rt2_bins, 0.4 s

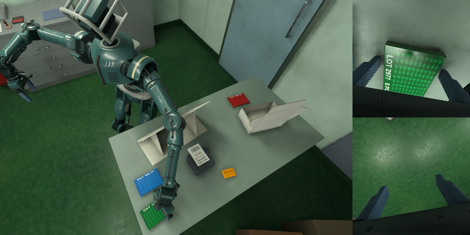R 415 -364 222, 3 7 -100, 71 70 7, 89. L 500 602 16, 21 -6 -98, 41 91 4, 110. Base. Camera 550 708 988, -48 -28 -83, -52 85 1

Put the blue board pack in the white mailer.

0 161 66 82 141 144 27 25 128 128 127 127 128 128 48 128 128 128
